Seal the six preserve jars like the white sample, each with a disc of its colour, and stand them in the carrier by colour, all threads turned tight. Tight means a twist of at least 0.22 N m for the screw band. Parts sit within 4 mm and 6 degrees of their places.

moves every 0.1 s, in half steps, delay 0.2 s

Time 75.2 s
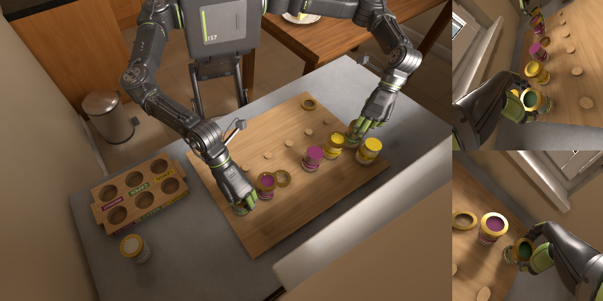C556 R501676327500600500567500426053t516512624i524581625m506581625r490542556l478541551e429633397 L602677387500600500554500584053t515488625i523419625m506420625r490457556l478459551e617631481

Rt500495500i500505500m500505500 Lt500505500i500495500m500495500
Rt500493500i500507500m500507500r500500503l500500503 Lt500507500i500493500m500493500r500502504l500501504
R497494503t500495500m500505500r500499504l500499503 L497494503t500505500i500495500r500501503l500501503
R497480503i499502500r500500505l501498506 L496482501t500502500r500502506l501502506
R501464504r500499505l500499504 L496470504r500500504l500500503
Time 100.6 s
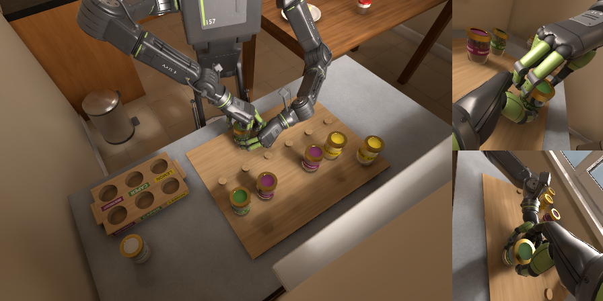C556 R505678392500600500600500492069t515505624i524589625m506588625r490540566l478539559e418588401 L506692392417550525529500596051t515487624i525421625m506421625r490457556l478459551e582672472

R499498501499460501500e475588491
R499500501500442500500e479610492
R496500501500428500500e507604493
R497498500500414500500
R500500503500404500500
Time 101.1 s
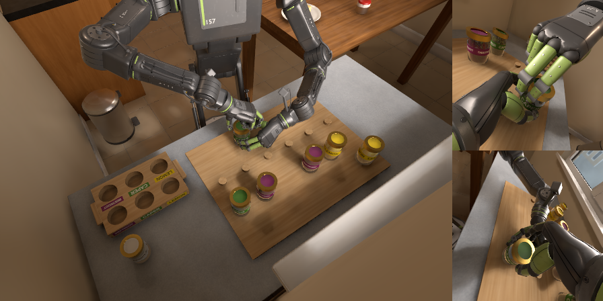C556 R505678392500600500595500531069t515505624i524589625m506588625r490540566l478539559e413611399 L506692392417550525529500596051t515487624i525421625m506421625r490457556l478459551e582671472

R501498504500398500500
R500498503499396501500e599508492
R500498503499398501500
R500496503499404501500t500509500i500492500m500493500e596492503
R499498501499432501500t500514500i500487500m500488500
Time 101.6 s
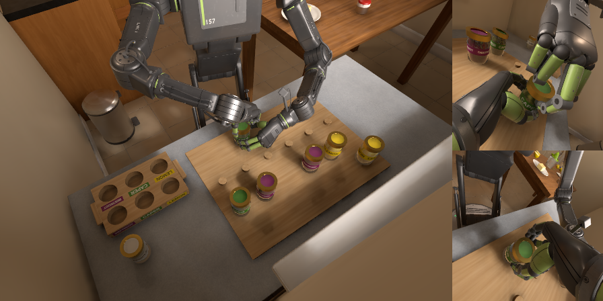C556 R505678392500600500532499595069t515505624i524589625m506588625r490540566l478539559e436618397 L506692392417549525529500596051t515487624i525421625m506421625r490457556l478459551e582672472

R497498500497462503500i500488500m500488500
R496498501499484501500t500504500i500499500m500501500
Rt501517498i499493499m500497498r500501498l501500498
Rt502529495i499487499m500490497r500500497
Rt503532493i499484498m500487497l501501497
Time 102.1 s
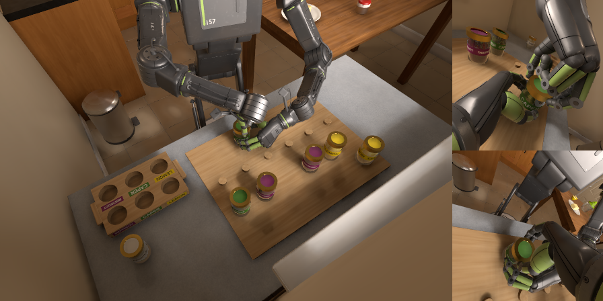C556 R505678393500600501488499599054t515512624i524582625m506581625r490540566l478539559e445618398 L506692392417549525529500596051t516487624i525421625m506421625r490457556l478459551e582672472

R499498501499508501500t503533492i499480497m500484496r500500497
R499498501497546500500t503533492r500500497l501501498
R497500500499584499500t504533492i498480497r500500497l500500498e421502495
R496500501501600499500r500500497l500500498
R497498500500604500500e402492504
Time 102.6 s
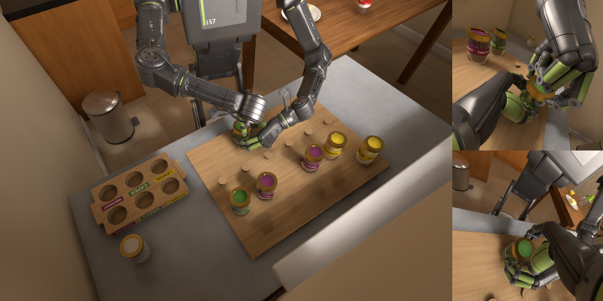C556 R505678392500600499513501599051t514514624i525581625m507580625r490540561l479540555e436618397 L506692392417549525529500596051t515487624i525421625m506421625r490457556l478459551e582672472

R499498501499606499500i498481497r500501497l500501498
R499498501500600497500
R499498501500590497500e437470512
R501498501499582499500t505533492i498482497m499486497r500501499l500501498e462442509 Le496500501
R501498501499574499500
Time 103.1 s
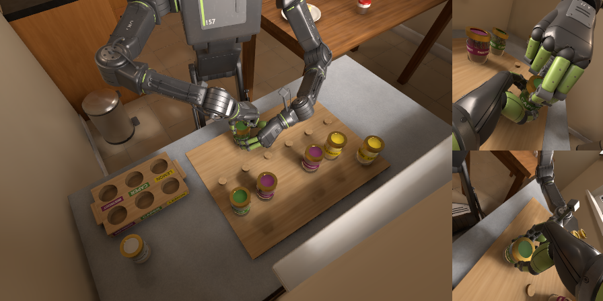C556 R505678392499600500588501547051t514514624i524581625m507579625r490541557l478541552e413613399 L506692392417550525529500596051t515487624i525421625m506421625r490457556l478459551e582672472

R501498501501564499500t505532492i498483497m499487497r500501499e494440505
R501498501501554499500e503458503
R503498503500552500500t504532493i498484498r500501499e496494501
R501500504500558500500e489536500
R500500503500568500500m500488498e487570498
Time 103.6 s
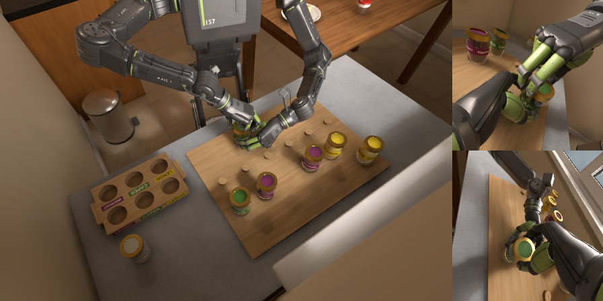C556 R504678392499600500599501487051t515513624i524580625m506579625r490542556l478542551e410601400 L506692392417550525529500596051t515487624i525421625m506421625r490457556l478459551e581672472

R500500500499576499500t505531493
R501500499499586499500
R503500500500598500500
R503500500500604500500e580526482
R503500500500606500500
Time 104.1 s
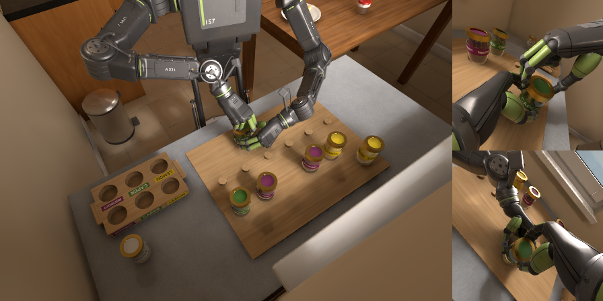C556 R504678392500600501567501425051t514513624i524580625m506579625r490543556l478542550e414615399 L506692392417550525529500596051t515487624i525421625m506421625r490457556l478459551e582672472

R503500500499606501500
R501500501500602503500t505530494i499485498m500489498e598514496
R500500500500578503500e579494499
R500500500500544503500e544488500
R500500500500528500500e531484501
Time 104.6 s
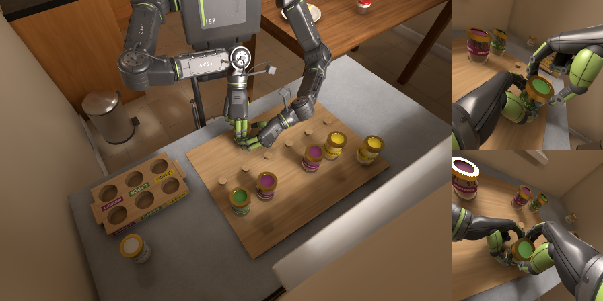C556 R504678392501600500478501402051t514513624i524580625m506579625r490543556l478542550e437619397 L506692392417550525529500596051t515487624i525421625m506421625r490457556l478459551e582672472

R500500500500524500500e528478501
R500500500501524501500t507529494m500489497e525476501
R500500500501524501500e527478502
R500500500501524501500t508531493m500488497
R500500500501524501500e525490504
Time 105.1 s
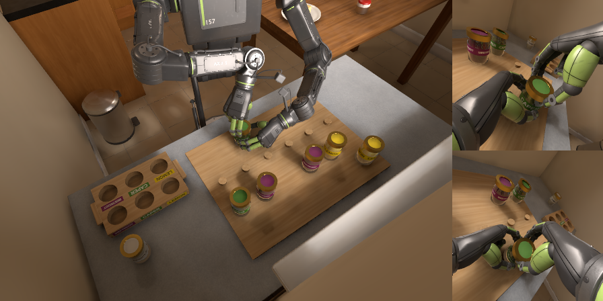C556 R504678392501600500453500412051t513513624i524580625m506579625r490543556l478542550e444613397 L506692392417550525529500596051t515487624i524421625m506421625r490457556l478459551e582672472

R500500500500524500500t507532492i498484497e525482504
R500498500500524500500
R500500500501526501500
R500500500501526501500e518496502 Lt501467492i498518497m500517496
R499498501500524500500t511532493i498485498e521482505 L497506503499500499500
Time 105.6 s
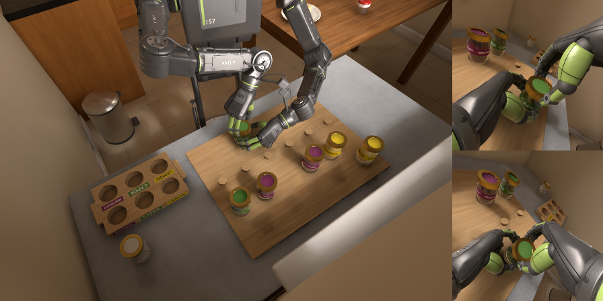C556 R504678392500600500435500424051t512513624i523580625m506579625r490543556l478542550e449611398 L506692392417549526529500596051t515487624i525421625m506421625r490457556l478459551e581672472

R500498500500524500500
R499498501500500500500t515531493m499487497 L499498501500500500500
hold
hold
hold
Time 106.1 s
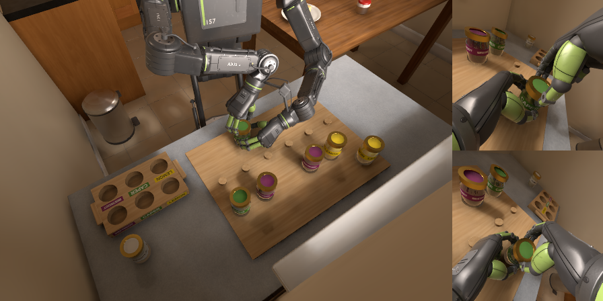C556 R505678393500600499428499430051t511514624i524580625m506580625r490543556l478542550e451608398 L507692392418550527531500595051t514486624i525420626m506420626r490457556l478459551e581671471

Rt514531493
Rt514530494 Lt503470493i498516497m500517495
R497500500500496500500t514527495i498487498m499490498 Lt501486498i499507499m500508498
R497500500500488500500t514524496i498488499m499491499 L497498503t500501500i500499500m500499500
R497498500501484501500t513523496i498489499m499492499 L499498501t500503500i500497500m500497500
R497498500501482501500t509522497m500494499 L499498501t500504500i500496500m500496500
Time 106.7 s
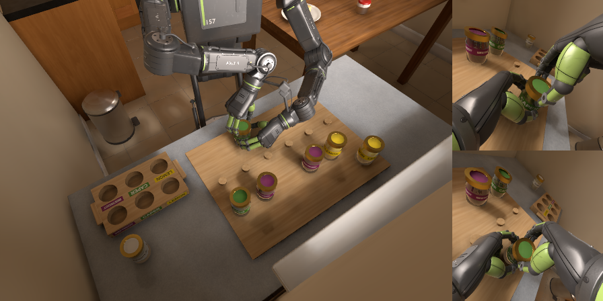C556 R504678393500600499432499427051t515513624i523580625m506579625r490543556l478542550e450608398 L507692392418550527531500595052t514487624i524420626m506420626r490457556l478459551e582671471

R497492500500486500500t501520497 L504494499t501512500i500488500m500489500r500501502l500501502
R497478500t497519497m500496499 L509492497t501509500i499492500m500492500r500502506l500502505
R480470494500496500500t495519497 L516486496t501505500m500496499r500501505l500501504
R455466485501492501500t496518497i500488498 L523482495
R429470471500484500500t497518497m501495499 L527476494t500499500i500501500r500500502l501500502
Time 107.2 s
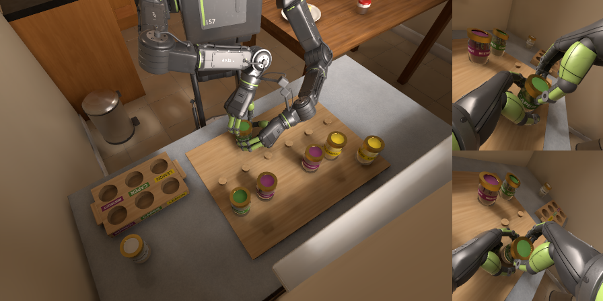C556 R504676392501600499441500419052t522513624i522582626m505578625r490543556l478542550e446605398 L508691391417550526530500595074t515498624i524409626m506409626r490459560l478460554e583671472

R406476459500476500500e388470501 L530472494500496500500r500500502
R394482455500470500500i499489499e368472512 L547472503500486500500r500500502l500500502
R391484454500464500500t499518498i499489499e358476527 L569470515500474500500r500500502l500500502
R392486456499462501500e357486541 L593474525500458500500r500500502
R394488457499460501500e355496557 L611478530500442500500
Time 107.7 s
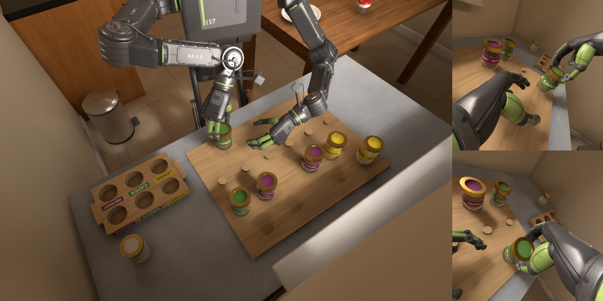C556 R481670381501600500459500409052t518513624i523582625m506579625r490543556l478542550e414598400 L519685390416550520523500597072t515497624i524410626m506410625r490459563l478460558e591667478

R397490457499460501500e371502567 L615484529501434501500r500501501l500500501
R401492456499462501500e385506573 L607488526501432501500r500501501e535466604
R405492458500462500500e402512576 L596490523500434503500l501501501e492506596
R404492456500462500500e414516578 L596490520499432501500e448546590
R399494457500464500500e430518574 L601496517500430500500e413574574
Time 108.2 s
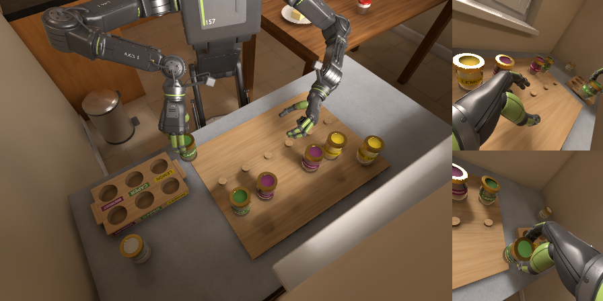C556 R453668369500600500496500400052t516513625i523582625m506580625r490543556l478542550e380599418 L549680396419550471466500594072t515497624i524410626m506410625r490460566l478460559e601660508

R395494456499464501500e443518568 L613500512500428500500e391582551
R397494455499466501500t500517497e459516555 L616508506501430501500e389576517
R404496456500472500500e473512539 L603518493501440501500e408560485
R416498461497478500500e484510526 L581526481501454501500e429546465
R444496476497486500500 L543524473501472501500e446534457
